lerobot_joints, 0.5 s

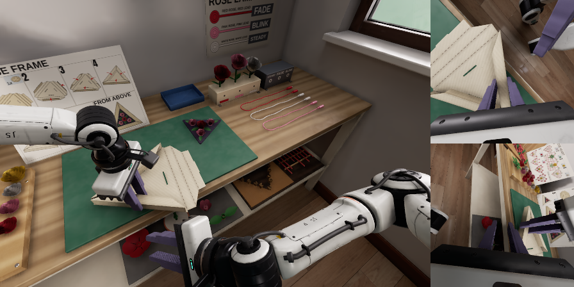R joints 55 26 -101 132 8 -57 6, 298 114 800, 35 71 -61, 78 13 61, 32. L joints 104 38 -121 109 -87 65 -32, 421 170 794, 0 0 -100, -98 18 0, 28. Torso joints 302. Base. Head -6 46. Camera 150 -8 1273, 69 -7 -72, -10 -99 0
{"right_j1.pos": 55.5, "right_j2.pos": 26.2, "right_j3.pos": -101.4, "right_j4.pos": 131.5, "right_j5.pos": 7.6, "right_j6.pos": -56.7, "right_j7.pos": 6.4, "right_grip.pos": 25, "left_j1.pos": 103.8, "left_j2.pos": 37.5, "left_j3.pos": -121.1, "left_j4.pos": 109.4, "left_j5.pos": -86.5, "left_j6.pos": 65.2, "left_j7.pos": -32.4, "left_grip.pos": 22, "t1.pos": 302.3, "forward.pos": 0.0, "left.pos": 0.0, "turn_left.pos": 0.0, "pan.pos": -5.8, "tilt.pos": 45.8}

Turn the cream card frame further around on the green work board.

{"right_j1.pos": 55.5, "right_j2.pos": 26.2, "right_j3.pos": -101.3, "right_j4.pos": 131.6, "right_j5.pos": 7.7, "right_j6.pos": -56.8, "right_j7.pos": 6.4, "right_grip.pos": 25, "left_j1.pos": 104.1, "left_j2.pos": 41.3, "left_j3.pos": -121.9, "left_j4.pos": 107.4, "left_j5.pos": -85.6, "left_j6.pos": 65.5, "left_j7.pos": -66.4, "left_grip.pos": 19, "t1.pos": 302.0, "forward.pos": -0.1, "left.pos": 0.0, "turn_left.pos": 0.0, "pan.pos": -5.8, "tilt.pos": 45.8}
